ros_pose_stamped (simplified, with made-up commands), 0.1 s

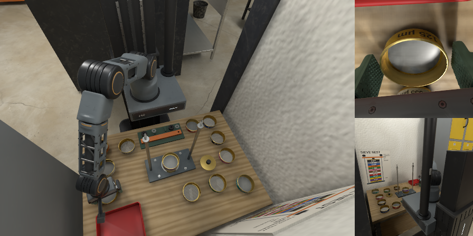R 481 -268 26, 0 0 -100, 12 -99 0, 94. Base. Camera 689 -90 807, -52 25 -82, 33 94 8
pose: {position: {x: 0.4812, y: -0.2680, z: 0.0255}, orientation: {x: -0.998, y: -0.059, z: -0.001, w: 0.002}}
gripper: {position: 0.0940}
base: {forward: 0.0000, left: 0.0000, turn_left: 0.000}

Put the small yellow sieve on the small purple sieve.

gripper: {position: 0.0540}
